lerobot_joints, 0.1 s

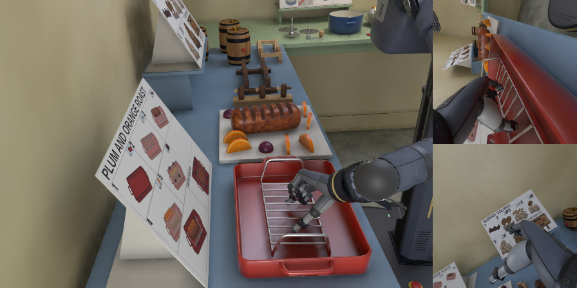R joints 38 67 -12 140 -125 59 -67, 481 -178 429, 42 84 -35, 90 -43 5, 96, tips 15 -12 123, 21 106 124, 4 106 125, -13 107 122, -28 104 102. L joints -21 44 40 80 100 -80 -137, 377 570 27, 66 9 -74, -14 99 -1, 50, tips 15 -3 125, 15 -90 126, 6 -45 63, -10 -42 56, -22 -41 51. Torso joints 766. Base. Camera 412 1250 591, 15 -86 -50, -99 -14 -6
{"right_j1.pos": 37.8, "right_j2.pos": 67.1, "right_j3.pos": -12.0, "right_j4.pos": 140.4, "right_j5.pos": -124.5, "right_j6.pos": 58.7, "right_j7.pos": -66.9, "right_grip.pos": 100, "right_thumb_x.pos": 14.9, "right_thumb_y.pos": -12.0, "right_thumb_z.pos": 123.1, "right_index_x.pos": 21.1, "right_index_y.pos": 105.6, "right_index_z.pos": 124.2, "right_middle_x.pos": 3.9, "right_middle_y.pos": 106.3, "right_middle_z.pos": 125.3, "right_ring_x.pos": -12.5, "right_ring_y.pos": 106.7, "right_ring_z.pos": 121.6, "right_little_x.pos": -28.1, "right_little_y.pos": 104.4, "right_little_z.pos": 102.2, "left_j1.pos": -21.4, "left_j2.pos": 44.2, "left_j3.pos": 40.5, "left_j4.pos": 79.5, "left_j5.pos": 100.0, "left_j6.pos": -79.8, "left_j7.pos": -137.0, "left_grip.pos": 52, "left_thumb_x.pos": 15.2, "left_thumb_y.pos": -2.9, "left_thumb_z.pos": 124.7, "left_index_x.pos": 15.4, "left_index_y.pos": -90.4, "left_index_z.pos": 125.6, "left_middle_x.pos": 6.1, "left_middle_y.pos": -44.8, "left_middle_z.pos": 63.1, "left_ring_x.pos": -9.7, "left_ring_y.pos": -42.1, "left_ring_z.pos": 56.1, "left_little_x.pos": -21.7, "left_little_y.pos": -40.9, "left_little_z.pos": 51.4, "t1.pos": 766.1, "forward.pos": 0.0, "left.pos": 0.0, "turn_left.pos": 0.0}

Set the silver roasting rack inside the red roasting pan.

{"right_j1.pos": 37.6, "right_j2.pos": 67.3, "right_j3.pos": -11.9, "right_j4.pos": 140.4, "right_j5.pos": -124.5, "right_j6.pos": 58.6, "right_j7.pos": -66.9, "right_grip.pos": 100, "right_thumb_x.pos": 14.9, "right_thumb_y.pos": -12.0, "right_thumb_z.pos": 123.1, "right_index_x.pos": 21.1, "right_index_y.pos": 105.6, "right_index_z.pos": 124.3, "right_middle_x.pos": 3.9, "right_middle_y.pos": 106.3, "right_middle_z.pos": 125.3, "right_ring_x.pos": -12.6, "right_ring_y.pos": 106.7, "right_ring_z.pos": 121.6, "right_little_x.pos": -28.2, "right_little_y.pos": 104.3, "right_little_z.pos": 102.2, "left_j1.pos": -21.3, "left_j2.pos": 43.8, "left_j3.pos": 40.1, "left_j4.pos": 79.2, "left_j5.pos": 99.5, "left_j6.pos": -79.4, "left_j7.pos": -137.9, "left_grip.pos": 36, "left_thumb_x.pos": 16.0, "left_thumb_y.pos": -33.7, "left_thumb_z.pos": 121.8, "left_index_x.pos": 17.1, "left_index_y.pos": -58.9, "left_index_z.pos": 122.6, "left_middle_x.pos": 6.1, "left_middle_y.pos": -44.8, "left_middle_z.pos": 63.0, "left_ring_x.pos": -9.9, "left_ring_y.pos": -42.3, "left_ring_z.pos": 55.7, "left_little_x.pos": -21.3, "left_little_y.pos": -40.7, "left_little_z.pos": 52.0, "t1.pos": 766.3, "forward.pos": -0.1, "left.pos": 0.0, "turn_left.pos": 0.0}
